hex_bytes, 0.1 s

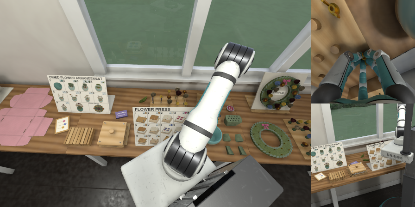R 351 919 525, 0 100 0, -100 0 8, 12, tips 0 -13 148, 16 -5 148, 9 12 148, -9 11 148, -14 -4 147. Base. Camera 943, 0 82 58, 100 0 0

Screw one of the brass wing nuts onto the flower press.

800800800800800800FFF80080080080080080080080080080C7ED80581080B802800800800
